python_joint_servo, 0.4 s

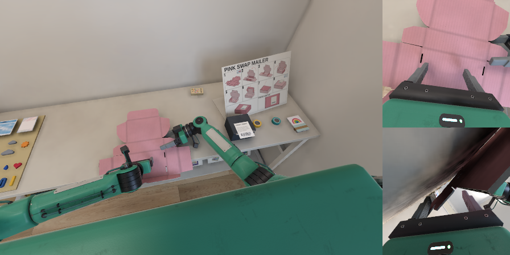R joints 21 8 -28 67 93 -73 113, 548 41 845, -12 96 -25, -91 0 42, 80. L joints 35 42 -85 118 -1 -76 87, 468 152 841, 63 0 -77, 0 -100 0, 90. Torso joints 767. Base. Head -12 55. Camera 125 -14 1547, 56 -12 -82, -21 -98 0
right.servo_j([0.370, 0.136, -0.497, 1.172, 1.631, -1.274, 1.967])
right.gripper.move(0.080)
left.servo_j([0.608, 0.740, -1.484, 2.068, -0.021, -1.325, 1.516])
left.gripper.move(0.090)
torso.move(0.767)
base.move(0.000, 0.000, 0.000)
head.move(-0.209, 0.959)

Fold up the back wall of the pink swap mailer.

right.servo_j([0.381, 0.151, -0.534, 1.220, 1.567, -1.255, 1.985])
left.servo_j([0.591, 0.711, -1.498, 1.964, -0.101, -1.248, 1.554])
